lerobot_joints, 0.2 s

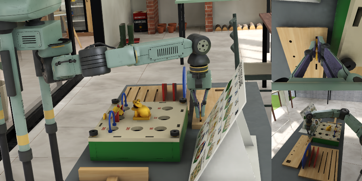R joints 54 103 -90 86 -77 91 120, 784 -103 52, 0 0 -100, -100 -2 0, 4. Torso joints 563. Base. Camera 876 -1640 611, -20 94 -29, 98 18 -7
{"j1.pos": 54.1, "j2.pos": 103.4, "j3.pos": -90.4, "j4.pos": 85.7, "j5.pos": -76.7, "j6.pos": 90.7, "j7.pos": 120.3, "grip.pos": 3, "t1.pos": 563.3, "forward.pos": 0.0, "left.pos": 0.0, "turn_left.pos": 0.0}

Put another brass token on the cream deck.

{"j1.pos": 53.9, "j2.pos": 105.2, "j3.pos": -89.0, "j4.pos": 84.6, "j5.pos": -75.1, "j6.pos": 92.4, "j7.pos": 119.8, "grip.pos": 0, "t1.pos": 563.3, "forward.pos": 0.0, "left.pos": 0.0, "turn_left.pos": 0.0}
